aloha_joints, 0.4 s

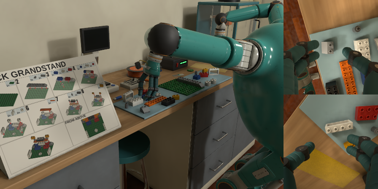R joints 137 94 -108 119 106 -78 -1, 443 -310 101, 0 0 -100, 66 75 0, 57, tips 0 -38 146, 12 37 146, -12 36 147. L joints 113 106 -85 136 -94 89 38, 389 387 85, 10 29 -95, 96 -29 1, 41, tips 0 30 146, 12 -28 146, -12 -28 147. Torso joints 376. Base. Camera -320 1129 494, 65 -67 -37, -72 -70 0
[1.973, 1.851, -1.484, 2.366, -1.648, 1.560, 0.671, 0.33, 0.000, 0.030, 0.146, 0.012, -0.028, 0.146, -0.012, -0.028, 0.147, 2.396, 1.649, -1.890, 2.074, 1.842, -1.366, -0.025, 0.46, 0.000, -0.038, 0.146, 0.012, 0.037, 0.146, -0.012, 0.036, 0.147, 0.376, 0.000, 0.000, 0.000]

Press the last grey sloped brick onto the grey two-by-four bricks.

[1.918, 2.012, -1.462, 2.458, -1.711, 1.355, 0.072, 0.33, 0.000, 0.030, 0.146, 0.012, -0.029, 0.146, -0.012, -0.029, 0.147, 2.396, 1.649, -1.890, 2.074, 1.842, -1.367, -0.025, 0.46, 0.000, -0.038, 0.146, 0.012, 0.037, 0.146, -0.012, 0.036, 0.147, 0.376, 0.000, 0.000, 0.000]
